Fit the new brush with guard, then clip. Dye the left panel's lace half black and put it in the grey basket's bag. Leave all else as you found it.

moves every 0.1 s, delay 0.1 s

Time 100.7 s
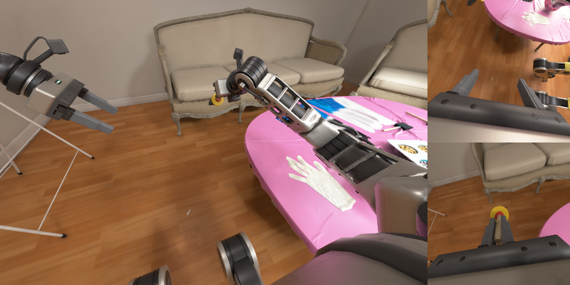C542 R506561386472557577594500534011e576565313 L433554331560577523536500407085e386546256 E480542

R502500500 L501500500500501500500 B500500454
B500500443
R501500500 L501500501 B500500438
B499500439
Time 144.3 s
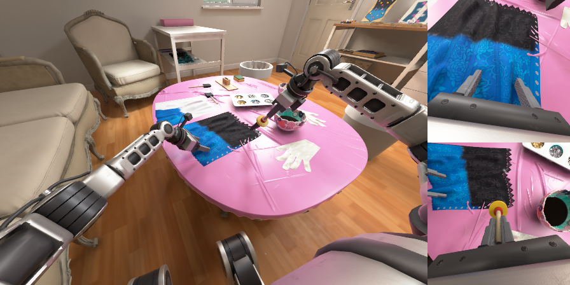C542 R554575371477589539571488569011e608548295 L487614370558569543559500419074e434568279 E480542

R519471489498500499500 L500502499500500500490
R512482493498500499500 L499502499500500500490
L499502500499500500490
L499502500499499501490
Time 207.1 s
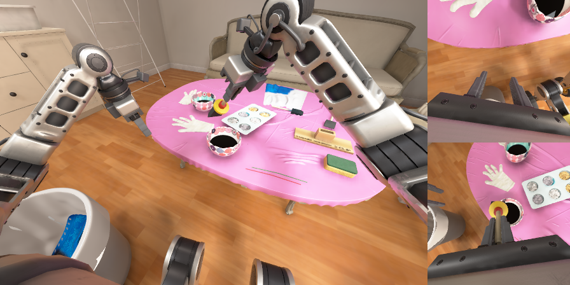C542 R500548350465584542577500564011e568544295 L433575342515598514568500426050e391563286 E510542

E355500
E371500
E397500
E430500
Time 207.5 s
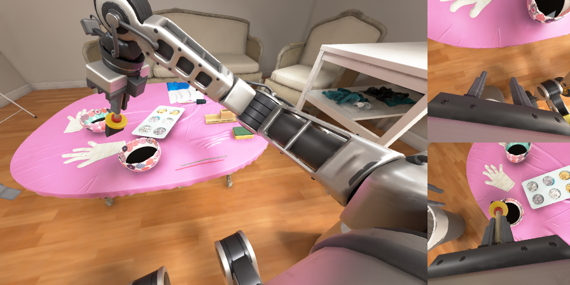C542 R431548330448584514526500596011e519544323 L381575284504598520598500478050e379563214 E475542

hold
hold
hold
hold
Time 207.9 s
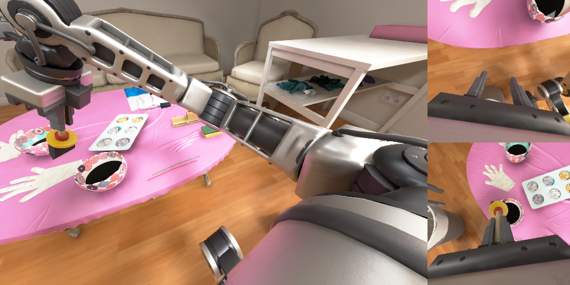C542 R415548316446584505509500600011e502544326 L373575263501598521600500496050e383563194 E465542

hold
hold
hold
B503500504
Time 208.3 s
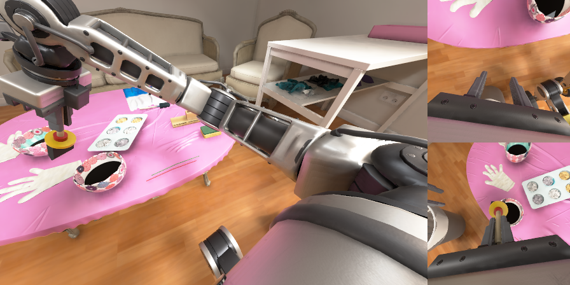C542 R414548316446584505508500600011e501544326 L373575262501598521600500496050e384563193 E464542

B513500518
B526501536
R499501500 L499501499 B538502551
R499500499 B545502560
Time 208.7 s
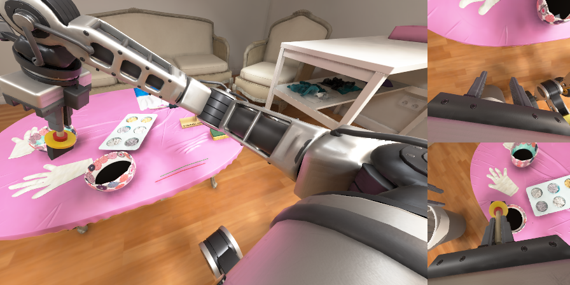C542 R414548316446584505508500600011e501544326 L373575262500598521600500497050e383563193 E464542

R499500499 B546502562
B542502557
B533502545
B520501528
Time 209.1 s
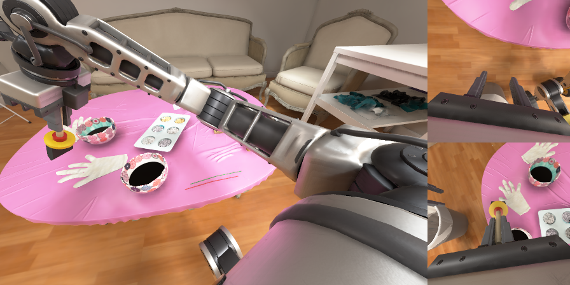C543 R414548315446584505508500600011e504544324 L373575262501598521600500496050e384563193 E464542

R501499500
R502499501 L501499501
hold
hold
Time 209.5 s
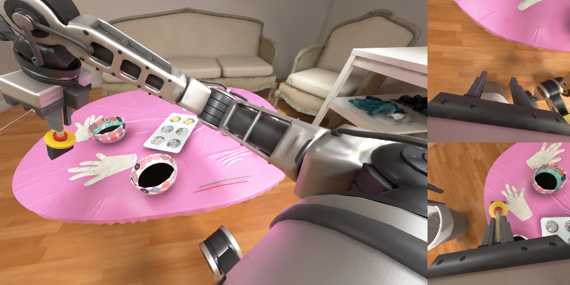C542 R414548316446584505508500600011e501544326 L373575262501598521600500496050e384563193 E464542

hold
R521502514499506499500
R542504529499511497500
R551505536499513497500e542503521
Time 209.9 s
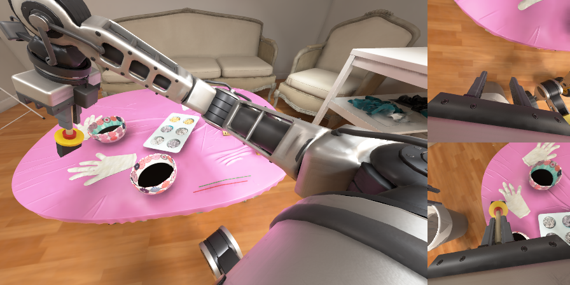C542 R421548320447584507514500599011e504545327 L373575262501598521600500496050e384563193 E464542

R550505534499513496500e544499519
R551505534498514496500e549493518
R551505535498514496500e548493514
R551505535499513496500e548493510
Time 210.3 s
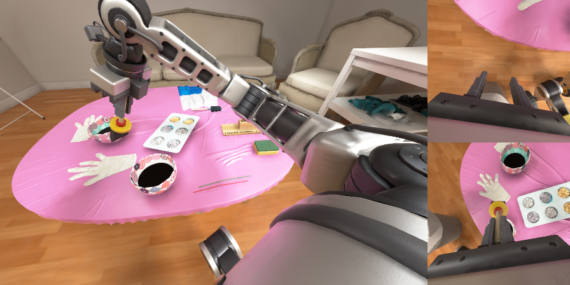C542 R440550333452587515531501595011e523545335 L373575262501598521600500496050e384563193 E464542

R550505534499513496500e547493506
R550505534499513496500e547493503
R550505534498514496500e541497500
R550505534498514496500
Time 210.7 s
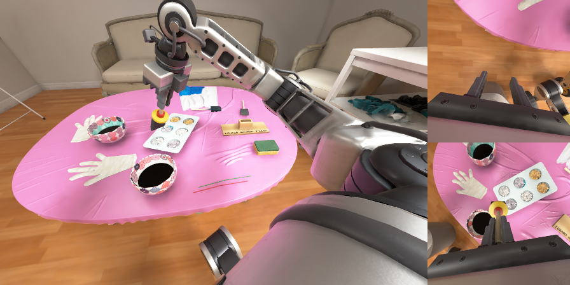C542 R464553349462590522552500586011e544542338 L373575262501598521600500496050e384563193 E464542

R551504533497513496500
R551505533496513495500
R551505533495514494500
R551505532494514494500
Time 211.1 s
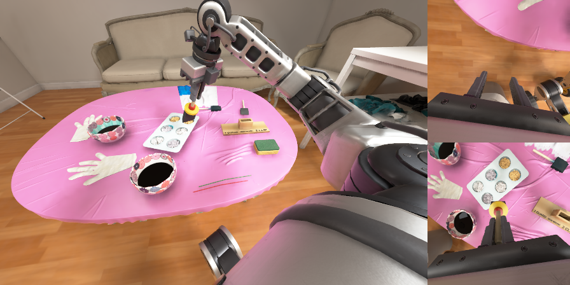C542 R486554364473593524568501573011e560541336 L373574262501598521600500496050e383563193 E464542

R551505532494513494500e524490493
R551505532494513494500e522487493
R551504532494514495500
R551505532494514494500
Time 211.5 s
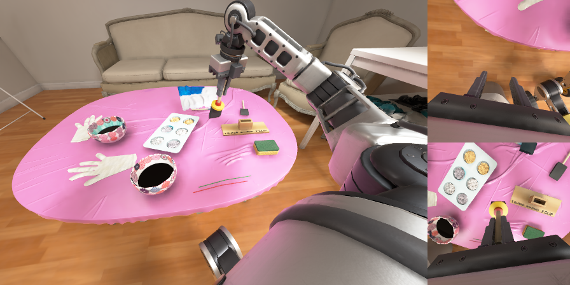C542 R506557376484597520580501560011e570538333 L373575262501598521600500496050e384563193 E464542

R550505531494513494500
R549505531494513494500
R547505530494513494500
R537508527494510495500
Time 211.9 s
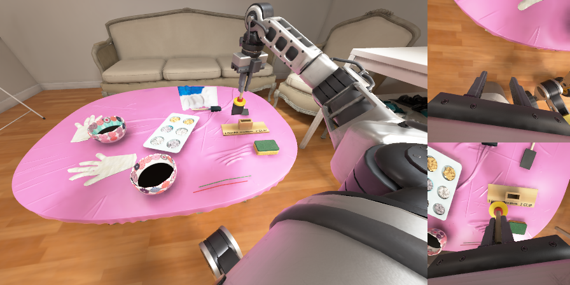C542 R530559391496599511591499541011e572535332 L373575262501598521600500496050e384563193 E464542

R525512524493507496500
R511517521493503497500
R502518517493501498500
R498512510496500499500
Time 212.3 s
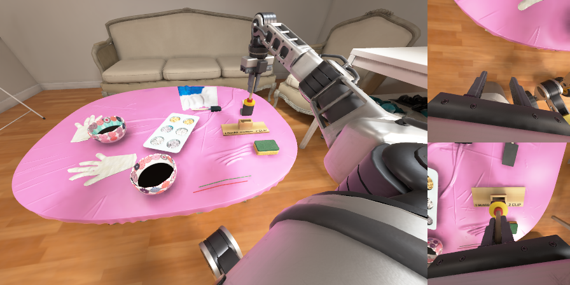C542 R540565400501600500595499532011e564533335 L373575262501598521600500496050e384563193 E464542

hold
hold
hold
hold
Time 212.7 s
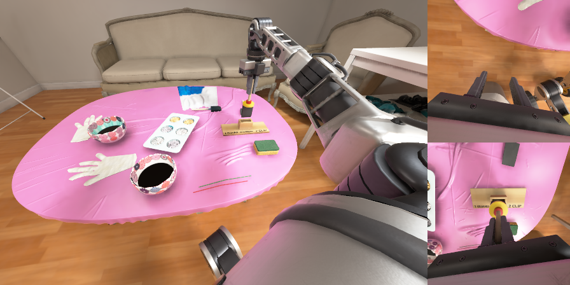C542 R540567402502600497595499532011e559532337 L373575262501598521600500496050e384563193 E464542

hold
hold
R500500499
hold
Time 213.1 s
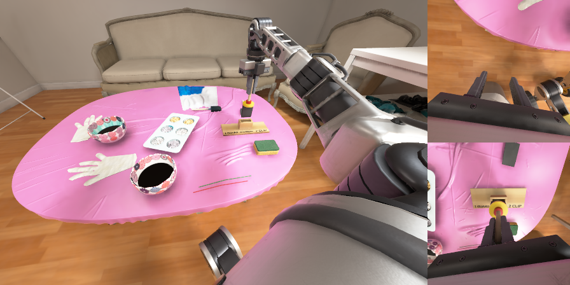C542 R540567402502600497595499532011e559532337 L373575262501598521600500496050e384563193 E464542

hold
hold
R504502500498499504500
R508504501497499507500
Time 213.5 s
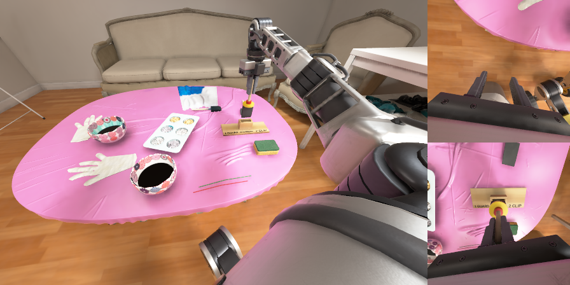C542 R540567402502600497595499532011e559532337 L373575262501598521600500496050e384563193 E464542

R510505502497500509500
R509505502497500509500
R505506501
R502507501
